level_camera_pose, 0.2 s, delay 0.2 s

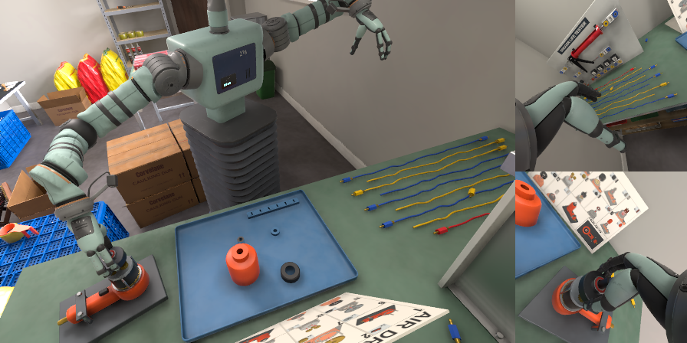R -365 462 299, 0 100 0, 46 0 -89, 48, tips 11 7 105, 20 67 105, 5 68 106. L 309 247 813, 0 100 0, -68 0 74, 81, tips 13 10 103, 18 -89 104, 3 -90 105. Base. Camera 609, -6 64 77, 100 10 0
R409615325500600500546500411048t500500500i500500500m500500500 L577562453500600500432500574081t500500500i500500500m500500500 B500500500

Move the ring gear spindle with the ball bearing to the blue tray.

R417611324500600500546500411034t503522497i499489498m500488498
